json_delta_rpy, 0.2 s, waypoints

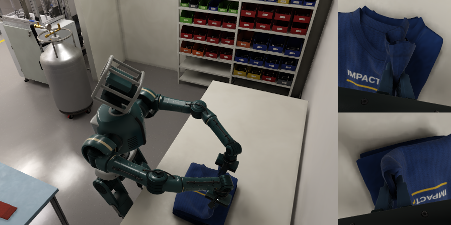R 576 -103 942, -21 0 -98, -98 -1 21, 9. L 559 107 943, -21 -1 -98, 98 1 -21, 8. Base. Camera 734 -873 2156, -34 70 -63, 91 42 -3

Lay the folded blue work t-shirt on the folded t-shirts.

{"right": {"position": {"x": 1.0, "y": 0.3, "z": -0.8}, "rotation": {"roll": 0.1, "pitch": 0.6, "yaw": -0.1}, "grip": 0.07}, "left": {"position": {"x": 1.6, "y": 0.0, "z": -0.9}, "rotation": {"roll": -0.2, "pitch": 0.6, "yaw": 0.0}, "grip": 0.06}, "base": {"forward": 0.1, "left": -0.1, "turn_left": 0.0}}
